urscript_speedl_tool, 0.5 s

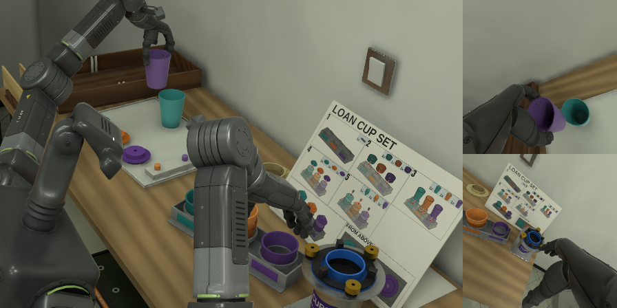R 104 636 826, 0 100 0, 87 0 50, 96, tips 15 -12 123, 21 106 124, 4 106 125, -13 107 122, -28 104 102. L -149 722 1703, 0 100 0, -61 0 -79, 66, tips 15 -7 124, 24 -88 126, 6 -88 125, -10 -41 57, -22 -41 51. Base. Camera 1759, 4 51 86, 100 -8 0

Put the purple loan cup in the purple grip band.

speedl(in_tool([0.000, 0.000, 0.000, 0.00, 0.00, 0.00]), a=5) # right
rq_move(0) # right
set_thumb([0.000, 0.000, 0.000]) # right
set_index([0.000, 0.000, 0.000]) # right
set_middle([0.000, 0.000, 0.000]) # right
set_ring([0.000, 0.000, 0.000]) # right
set_little([0.000, 0.000, 0.000]) # right
speedl(in_tool([0.133, 0.060, -0.035, 0.00, -0.01, 0.09]), a=5) # left
rq_move(119) # left
set_thumb([0.000, 0.000, 0.000]) # left
set_index([0.000, 0.000, 0.000]) # left
set_middle([0.000, 0.000, 0.000]) # left
set_ring([0.000, 0.000, 0.000]) # left
set_little([0.000, 0.000, 0.000]) # left
set_base([0.000, 0.000, 0.000])
